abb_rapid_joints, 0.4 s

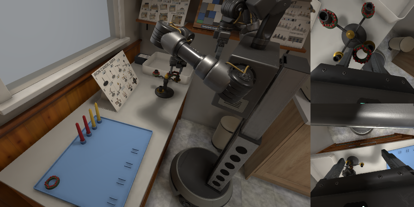R joints 153 3 -83 124 -47 52 -138, 210 14 462, 0 0 -100, -26 97 0, 110. L joints 105 -4 -100 100 -67 1 -40, 462 -90 222, 15 -21 -96, -83 -56 -1, 54. Torso joints 765. Base. Camera 73 863 766, 37 -67 -64, -84 -54 8
T_ROB_R: MoveAbsJ [153.0,3.2,-83.4,124.2,-47.1,52.4,-138.1], vmax, fine, tool0;
T_ROB_R: g_MoveTo 110.0;
T_ROB_L: MoveAbsJ [105.4,-4.4,-100.0,100.3,-66.6,1.2,-39.8], vmax, fine, tool0;
T_ROB_L: g_MoveTo 54.1;
Set_torso [764.9];
Set_base [0.0,0.0,0.0];

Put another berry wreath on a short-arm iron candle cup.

T_ROB_L: MoveAbsJ [104.0,-8.4,-100.5,96.4,-65.0,1.8,-45.5], vmax, fine, tool0;
T_ROB_L: g_MoveTo 44.7;
